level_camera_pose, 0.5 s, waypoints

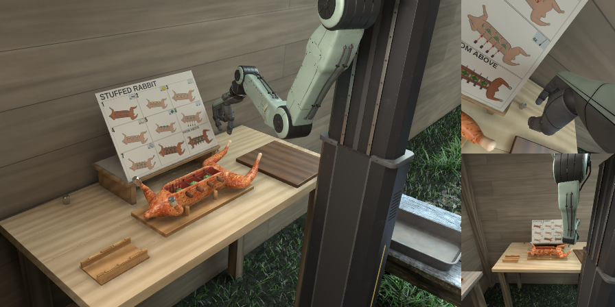R 7 704 1668, 10 99 -2, -64 8 76, 19, tips 20 30 149, 20 83 150, 8 53 89, -14 48 80. Base. Camera 839, 2 44 90, 100 -4 0
R502676667510599498436508576019t500500500i500500500m500500500r500500500 B500500500

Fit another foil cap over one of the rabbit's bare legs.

R495694675500600501448499586019t500501500
